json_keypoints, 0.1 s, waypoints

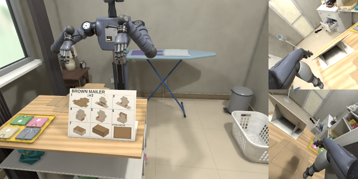R 442 -251 364, 0 0 -100, 100 0 0, 96, tips 15 -12 123, 21 106 124, 4 106 125, -13 107 122, -28 104 102. L 569 152 435, 0 0 -100, -100 0 0, 96, tips 15 12 123, 21 -106 124, 4 -106 125, -13 -107 122, -28 -104 102. Base. Camera 1597 385 745, -87 -13 -47, -12 99 -3
{"right": {"points": [442.0, -251.4, 483.6, 384.0, -251.4, 363.6, 500.0, -251.4, 363.6], "thumb": [14.9, -12.0, 123.1], "index": [21.1, 105.6, 124.2], "middle": [3.9, 106.3, 125.3], "ring": [-12.5, 106.7, 121.6], "little": [-28.1, 104.4, 102.2]}, "left": {"points": [569.0, 151.7, 554.6, 511.0, 151.7, 434.7, 627.0, 151.7, 434.6], "thumb": [15.1, 12.0, 123.1], "index": [21.1, -105.7, 124.2], "middle": [4.0, -106.2, 125.3], "ring": [-12.5, -106.9, 121.5], "little": [-28.1, -104.4, 102.2]}, "base": [0.0, 0.0, 0.000]}

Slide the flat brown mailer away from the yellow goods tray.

{"right": {"points": [442.2, -251.5, 478.9, 384.2, -251.5, 358.9, 500.2, -251.5, 358.9]}, "left": {"points": [569.2, 151.6, 550.0, 511.1, 151.7, 430.0, 627.1, 151.7, 430.0]}, "base": [-0.2, 0.0, 0.001]}
